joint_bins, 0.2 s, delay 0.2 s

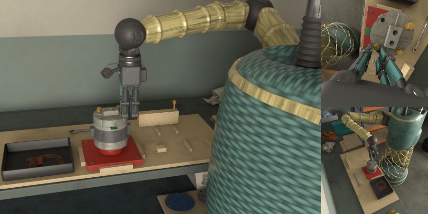R joints 109 37 82 121 104 85 24, 589 -35 178, 1 1 -100, 85 -53 0, 19. Torso joints 552. Base. Camera -247 658 642, 66 -65 -38, -69 -72 3

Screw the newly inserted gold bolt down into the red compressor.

135 125 120 129 132 121 205 16 128 128 128 128
